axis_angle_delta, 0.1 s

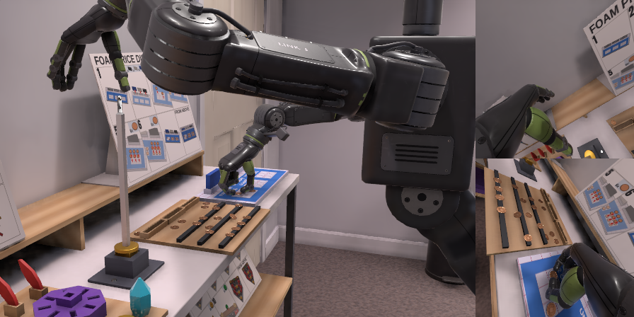R 435 -223 12, 0 -1 -100, 73 69 -1, 7, tips 17 28 107, 18 57 108, 7 44 64, -10 42 57, -22 41 52. L 563 190 324, 0 0 -100, -100 0 0, 96, tips 15 12 123, 21 -106 124, 4 -106 125, -13 -107 122, -28 -104 102. Base. Camera 45 958 395, 30 -93 -22, -95 -31 1

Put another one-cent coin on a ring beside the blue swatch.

right position: 0.1 0.3 -0.1; rotation: -1.00 0.02 0.09 0.1; gripper: 0.0; thumb: 0.0 0.2 -0.2; index: 0.1 -0.5 -0.2; middle: 0.0 0.0 0.1; ring: 0.0 -0.1 0.0; little: 0.0 0.0 0.1
left position: 0.0 0.0 0.0
base: 0.0 0.0 0.0
